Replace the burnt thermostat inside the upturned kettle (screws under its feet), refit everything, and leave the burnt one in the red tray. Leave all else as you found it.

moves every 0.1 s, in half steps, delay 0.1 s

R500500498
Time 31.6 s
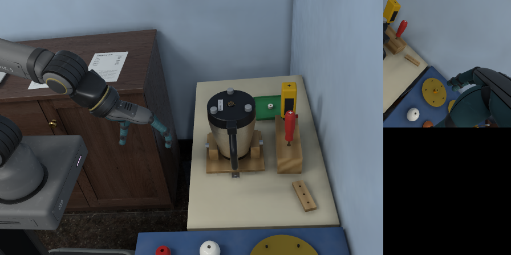C542 R452642401500600500599500489080t513490603i518589604m503590605e352588426

B501503500
B505512501
B510524503
B515535504
B519545505
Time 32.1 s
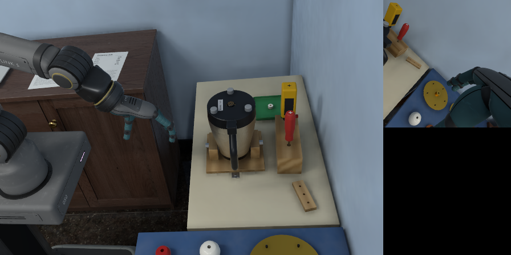C542 R455642407500600500599500489080t513490603i518589604m503590605e354588431

R504500503 B522553506
B525559507
B526563507
B526563507
B525561507
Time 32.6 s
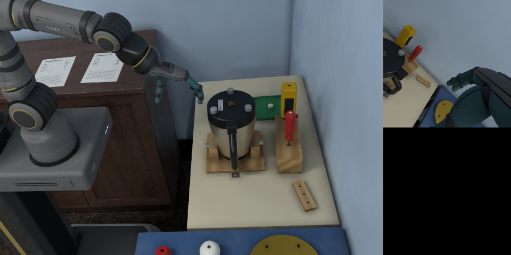C542 R471642438500600500600500491080t513490603i518589604m503590605e368588457

B524557506
B521550505
B517541505
B512530504
B508519502
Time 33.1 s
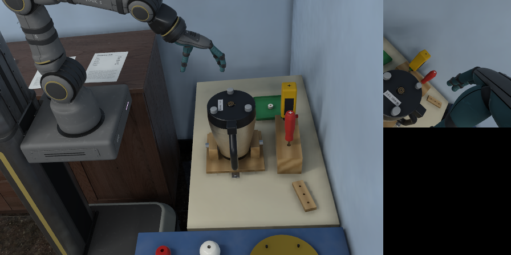C542 R484642465500600500600500493080t513490603i518589604m503590605e382588483

hold
hold
hold
hold
hold
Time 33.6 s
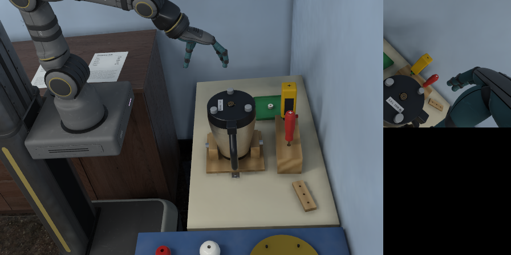C542 R486642468500600500600500493080t513490603i518589604m503590605e385588488

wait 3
Ri499500500m500492500
Ri497500500m500471494
Ri496500500m501454476
Ri496500500m502459464
Rm503478468
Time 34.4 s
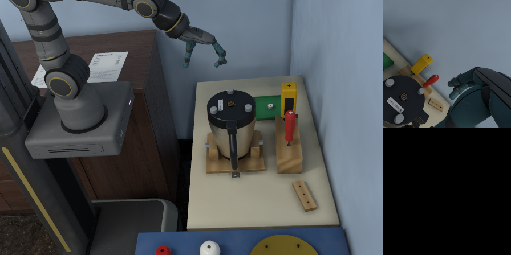C542 R486642468500600500600500494071t513490603i515589604m502558597e384588488

hold
Rm500497493
Rm500500495
R502508500t500503501i500492501
R504532501t500508501i500486494
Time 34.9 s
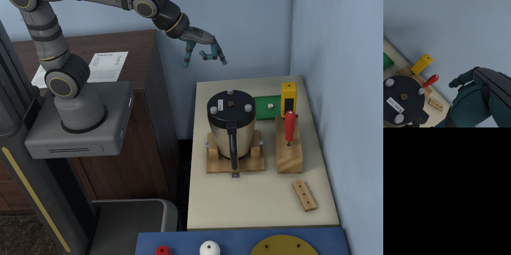C542 R486642468500600500600500494060t513489603i513589604m505536564e384588488

R506562501t500511497i500485489
R510594502t500512492i500489487
R510614502t500511487i501491492
R510622502t500510489i501490497
R510614502t500511493i500497499
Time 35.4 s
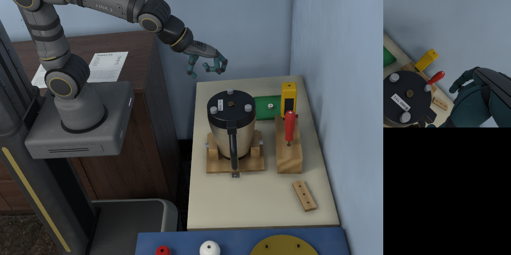C542 R487654468500600500600500494034t513505597i513568592m505537562e388588488

R508594501t501509498i500498500
R506570501t500508498i501489497m500500499
R504542501t500500499i500497500m500499500
Rt500501500
Rm500500501
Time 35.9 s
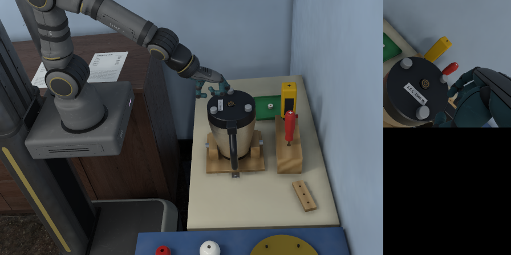C542 R488672469500600500600500494016t513518590i514557590m505537562e395589486

Rt500507498i501492497m500500499
Rt500501500i500501500m500501500
hold
R500502498500506500500m500500501
R500504500500514500500
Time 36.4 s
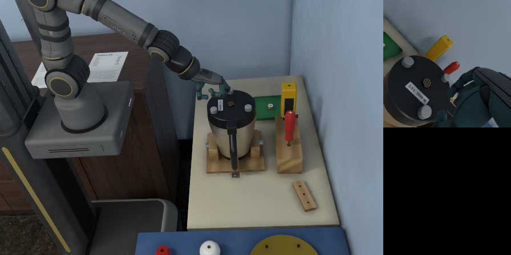C542 R488673469500600500600500493015t513520590i514559591m505537562e396589486

R500510500500526502500
R498512500500534502500
R500516500500540500500
R500516502500544500500
R500516502500546498500
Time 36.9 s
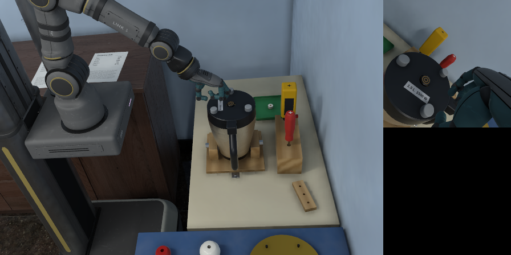C542 R488675469499600500597501477017t513519590i514561591m505537563e396589487

R500514500500546500500
R500514500500548500500
R500516500500548500500
R500516500498546498500
R500516498498542498500
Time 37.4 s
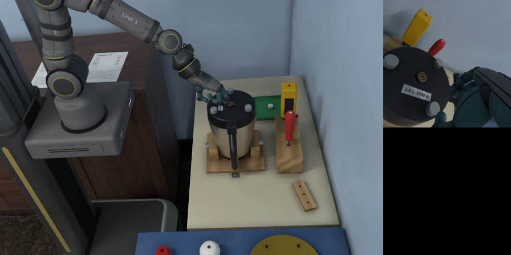C542 R488678470499600500585501448017t513519590i514561591m505537563e398589488

R500518498498536498500
R500526498500526500500
R500532500500516500500
R500538500
R500530500
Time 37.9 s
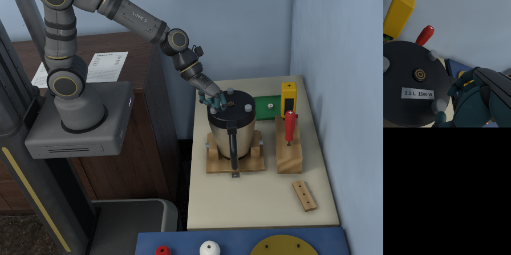C542 R488683469500600500572500430017t513519590i514561591m505537563e403590489

R500520500
hold
Ri500500501
Rt501499500
Rt501499501
Rt501503500i500497501
Rt501504500i500496501
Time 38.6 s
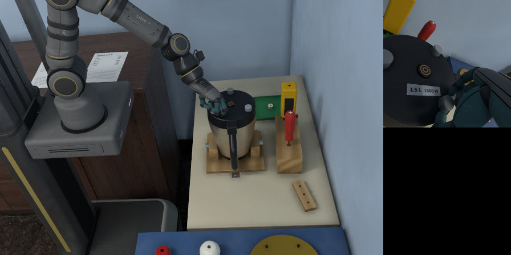C542 R488686470500600500571500429017t514518590i514560590m505537563e405591489

hold
Rt500503501i500496501
Ri500496501
Ri500496501
R500506498t500503500i500496501
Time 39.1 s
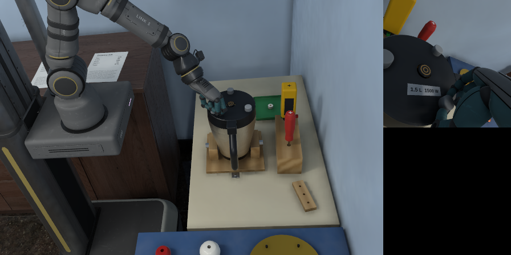C542 R488686470500600500571500429010t514523590i515554591m505537563e405591489

Rt501503500i500501501
Rt501502500i500500501
Rt501510496i502490496m500500498
Rt503520490i504481489m500500497
Rt503525485i505477484
Rm500500497
Rt504525484i506476483
R500504498m500500497
R500500498
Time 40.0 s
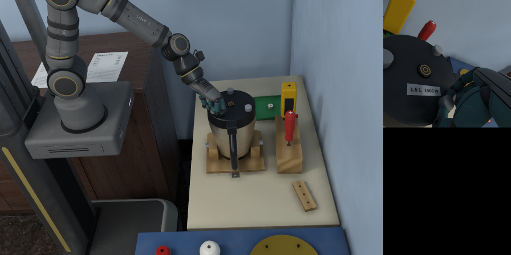C542 R488686470500600500571500429006t514526590i515553591m505537558e405591489

R500496498
R500492498m500500497
R500488498
R500484498502502500500
R500484498
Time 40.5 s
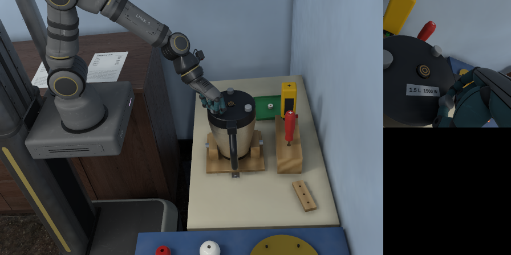C542 R487685470500600499571500429004t515528589i515553592m505537554e405591489

R502486498t503521487i506475480m500501499
R500488500
hold
hold
hold
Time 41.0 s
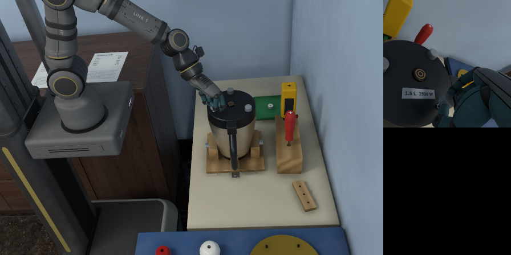C542 R487682470500600500570500429004t515528588i515553592m505538553e403590489

R498492475
R495486450500498500500t502518491i505478484m500500499
R492490432500488500500t501514494i504481487
R493502426500476500500t500510496i503484489
R492520430500464502500t500507498i503486491
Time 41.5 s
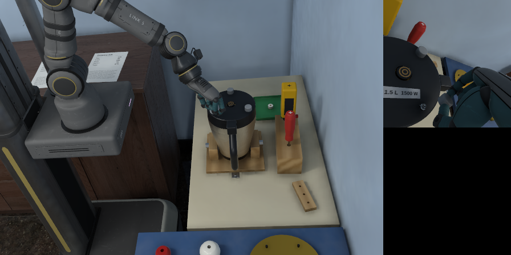C542 R486681463500600500572500431004t515528588i515553592m505538552e402590488

R494532432500458500500t500503500i501490493
R493542436500456500500t501499502i500494496m500501499
R493546438500458498500t501500501
R494550440500458500500i501495497
R494554444498460500500t500503498i500496497m500500501
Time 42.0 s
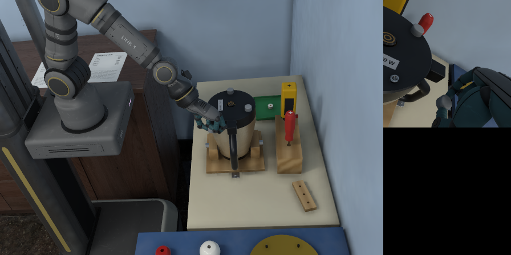C542 R485688450499600501589501453008t514524591i516552591m505539551e404591483

R495556446498460500500i500496498m500499501
R495558448500458498500
R495562446500456498500t500503499
R496568444501458496500
R496578444501464496500m500500501
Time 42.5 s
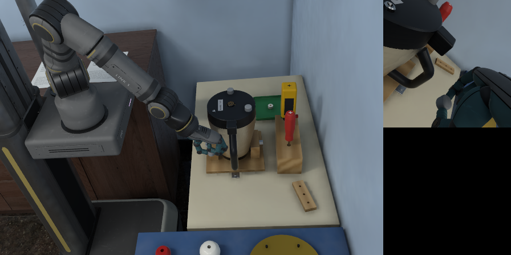C542 R483700440498600500598501481008t514524591i515552591m505538552e405597461

R494594444500476498500
R493610446
R493616450t501504498
R494614456t501506498i501495498
R494598466t501507497i501494497m500500499
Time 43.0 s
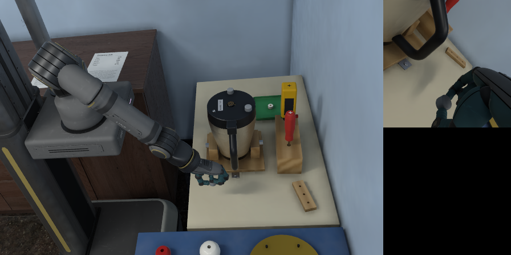C542 R482720429500600500600500494008t514524591i515552590m505538553e403614439

R496582477500500500500
R498564487t500508496i501493496
R499550496t500505498i501495498
R500532498t500503499i500497499
hold
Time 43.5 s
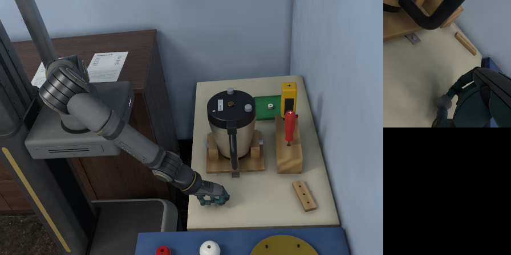C542 R482735425500600500600500494007t514525590i515552590m505538552e406626432

Rm500500501
hold
hold
Rt500502499i500498499
Rt500501500i500499500m500500499
Rt500499500i500501500
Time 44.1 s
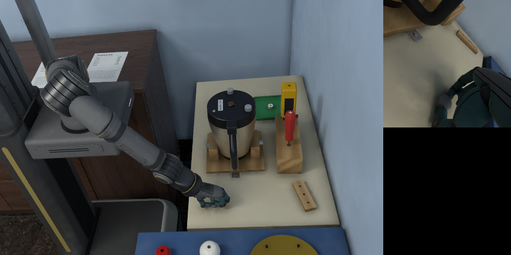C542 R482736425500600500600500494008t514524591i515552591m505538553e407628432

Rt500498500i500502500
Rt500497500i500502500
Rt500497500i500503500
Rt499495499i499506500m500499504
Rt500497499m500498506
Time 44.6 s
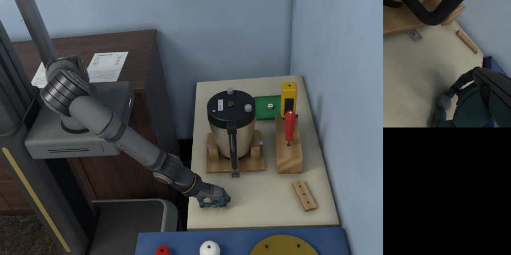C542 R482736425500600500600500494013t514520591i515555591m505538553e407628432

Rt500498500m500498506
Rm500500505
R500496500m500501504
R500490500i500501501
R500484500
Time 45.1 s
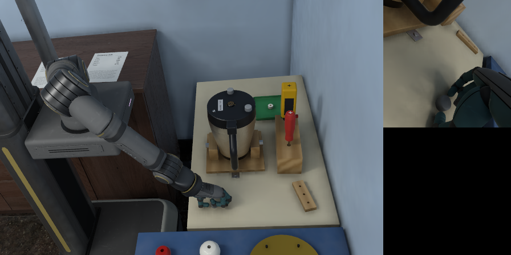C542 R482736425500600500600500494018t514518591i514560591m505536561e407628432

R500478502m500500501
R504464503
R507442507
R510416512
R513390519
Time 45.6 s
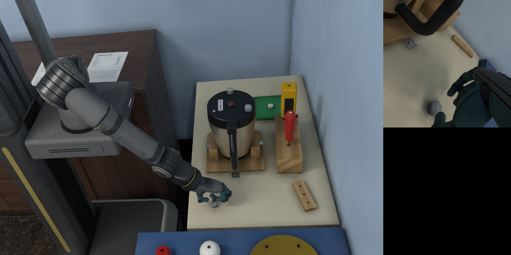C542 R482729425500600500600500494018t514518591i514561592m505536562e406624433

R516372523
R518362525e473416560
R519358528
R521356528
R526362537
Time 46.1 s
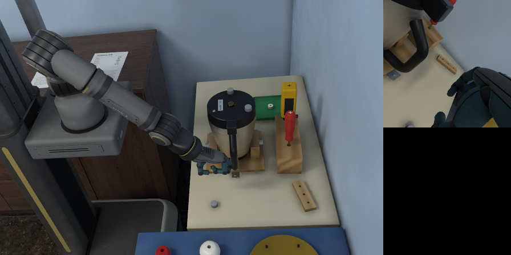C542 R485703430500600500600500494018t514518591i514561592m505536562e401608443

R534374549500496500500
R540396560500488500500
R544424563500472500500
R546448563502460500500
R547466565502452500500
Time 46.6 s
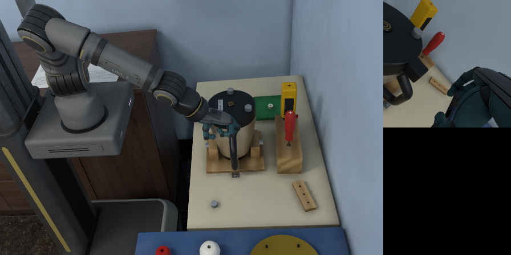C542 R492681440500600500600500502018t514518591i514561592m505536562e399599455

R552480572502450500500
R558490583500450500500
R565496593500450500500
R570500598500450500500
R563504590500450500500
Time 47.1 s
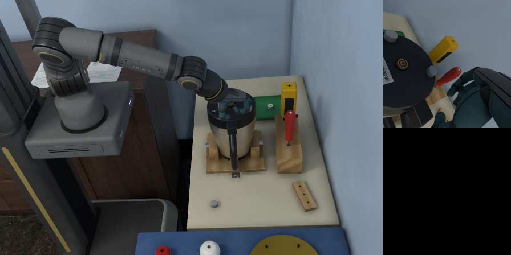C542 R504678456499600500593501536018t514518591i514561592m505536562e405604450

R550508574500452500500
R534516551500460498500
R519528528500472498500
R510540514500482498500
R503546505
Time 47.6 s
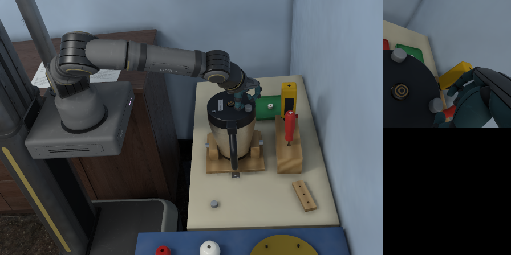C542 R512681468500600500580500561018t514518591i514561592m505536562e417613447

R502538502
R500524500
hold
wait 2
Rt500505500i500496501
hold
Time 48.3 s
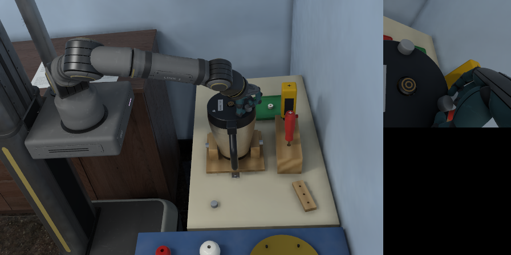C542 R513686468501600500578500563018t514518590i514560591m505536562e419616446

Rt501504500i501496501
Rt501503500i501496501
Ri500496501
Rt500499501i500496501
Rt500497500i500496501
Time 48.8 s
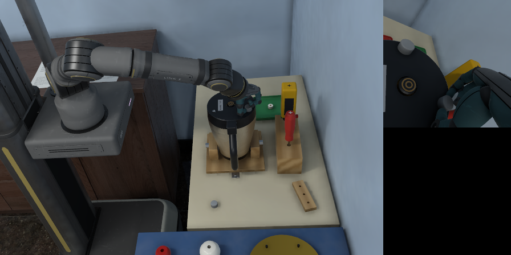C542 R513686468501600500578500563010t514523590i515554591m505536562e419616446

Rt501503499i501497499
Rt502515494i503488494m500500498
R498506498t503525488i504481487m500500497
Rt503525486i504478485
Rt503526484i503477483m500500497
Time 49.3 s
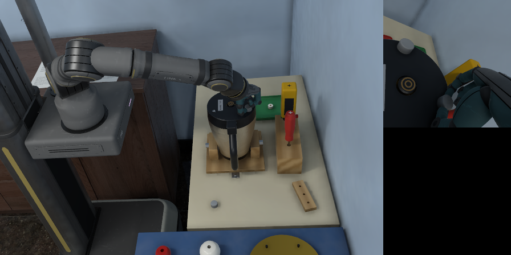C542 R513686468500600500578500563007t514524590i516552591m505536560e419616446

R500504498
R500500498m500500497
R500496498i505476482
R500492498
R502488498t505525483m500500498
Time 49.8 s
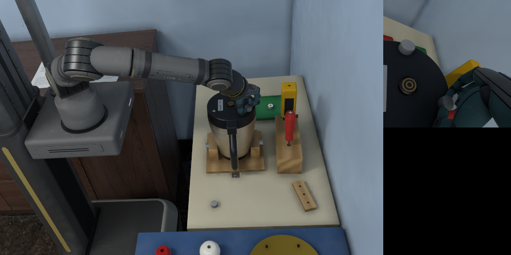C542 R512686468500600500578500563006t513525591i515553591m505537556e419616446

R502484498
R502482498
R500478498t505525481m500501498
R498482500
Rt503524483i505477482
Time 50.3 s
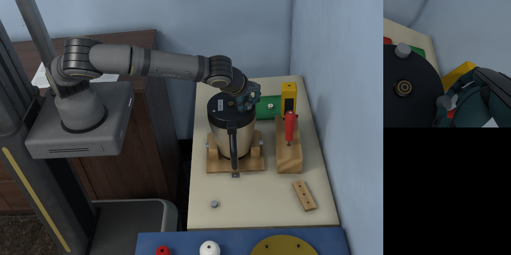C542 R513683468500600500578500563006t515526591i515552592m506537554e419615446

R500498500t502520487i504480485m500501498
Rt501516490i503483489
Rt501512493i503487492
Ri502487492
R498498498t501510494i499488492
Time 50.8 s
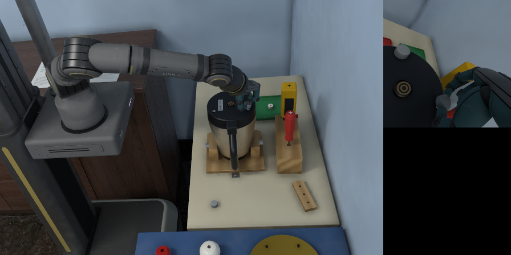C542 R513682468500600500578500563007t514526591i521552592m506538551e418615446

R489486480t502508495i496490493m500500501
R477474457t503507497i498491495
R465470433502506500500t502506497i499492496
R458476417502512500500i500493496e447490476
R456490415500526502500t500504498i500495497e446484482
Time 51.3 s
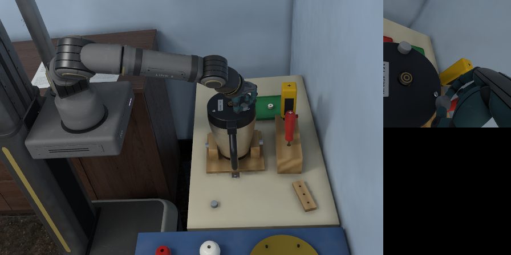C542 R509679461500600500579500562008t515525590i515552592m505538552e415614445

R459504420500536502500e448480493
R460520426500544502500t500503499
R462534426500548500500i501496498
R462544428500548500500
R462552428500550500500
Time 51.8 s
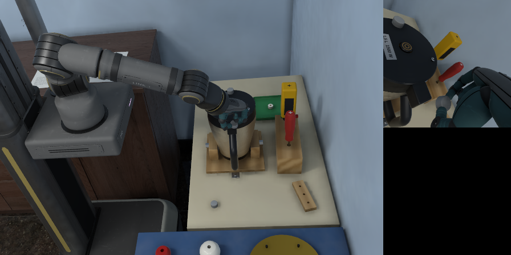C542 R501681446500600500592500539008t515524591i515552591m505538552e405610443

R464558431500550500500
R465562433498550500500
R468566438498550500500
R470570442498546500500
R470584442500534500500m500499501
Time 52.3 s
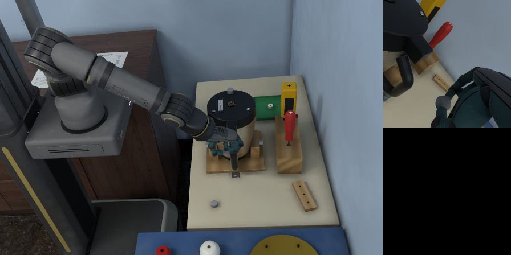C542 R493693432500600500600500506008t515524591i515552591m505538552e402607445

R468600440
R470616440
R471624444
R474624453
R479616460t500505498i501495498m500500499
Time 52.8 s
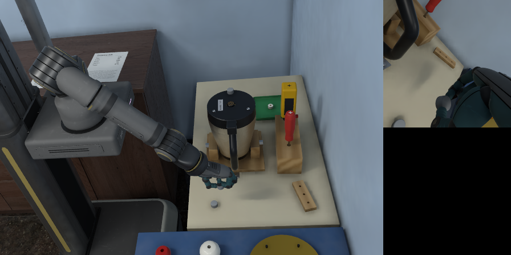C542 R487714421500600501600500494007t515524591i515552591m506537553e403616438

R483600471i501494497
R487584479t500506497
R494566489
R497552493t500507497i501493497
R498534498
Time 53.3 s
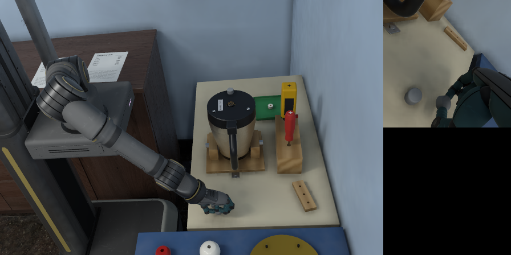C542 R484733416500600501600500494007t515525590i515552591m506537552e404630430

Rt500504499i500495498
Ri501495498
Rm500500501
hold
Rt501505498i501494497
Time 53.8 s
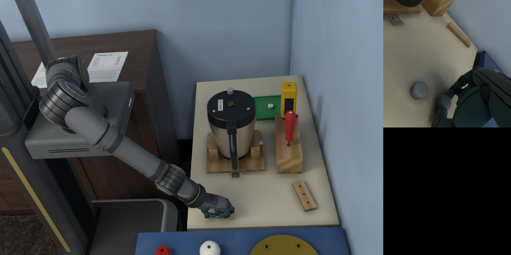C542 R484736415500600500600500494007t515525590i515552591m506537553e405633429

Rt500503499i500497499
Rt499500500i500499500m500500499
Rt500499500i500501500
Rt500498500i500502500
Rt500497500i500502499
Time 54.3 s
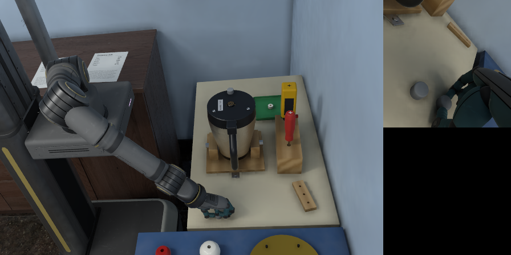C542 R484736415500600500600500494009t514524590i515553592m506537552e405633429

Rt500496500i500503499
Rt499494500i499506500m500499504
Rt499497500m500499505
Rm500501506
Rm500500505
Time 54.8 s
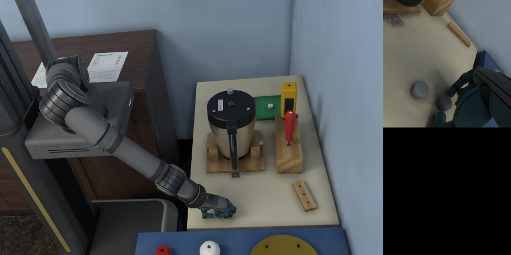C542 R484736415500600500600500494017t514518590i514560591m506536556e405633429

R502496500m500500505
R502490500
R502482500
R500476500
R501464504
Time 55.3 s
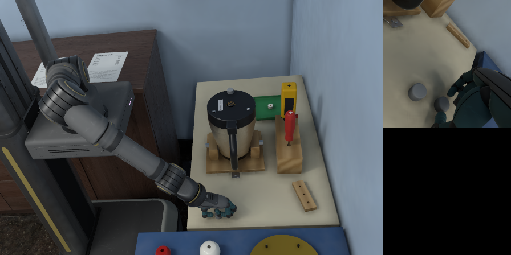C542 R484734415500600500600500494017t513518590i514560591m506537562e405633429

R502444511
R506420521
R507396530
R508378538
R509368540
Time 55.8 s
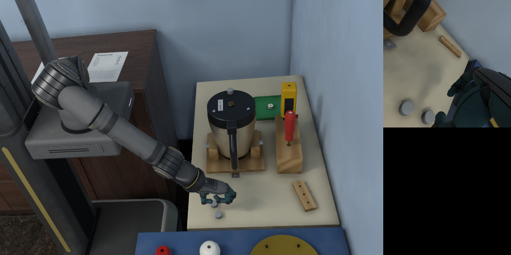C542 R485721419500600500600500494017t513518590i514560591m506537562e403623433

R509364542
R510364544
R511368551
R515374564
R518388580
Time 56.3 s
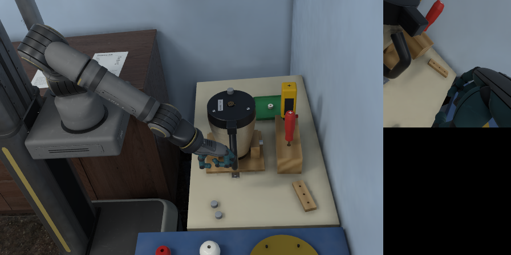C542 R487694427500600500600500494017t513518590i514560591m506537562e399606446

R523408602
R526434618
R528460631
R531478637
R530492639
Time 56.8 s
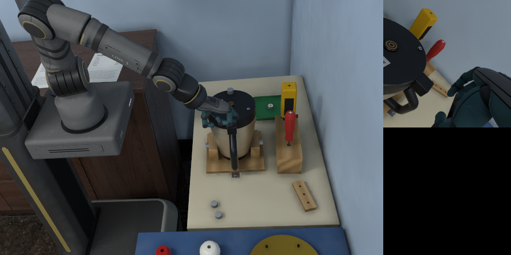C542 R492678449500600500600500494017t513518590i514560591m506537562e398595462

R530496641
R530500641500500500500
R530500639
R529504633
R525512612
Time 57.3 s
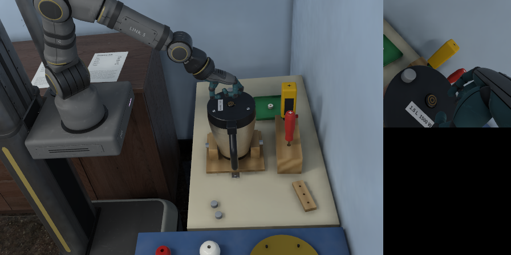C542 R498678477500600500600500494017t513518590i514560591m506537562e404592476

R517530578
R510542544
R505548519
R503540509
R500526502
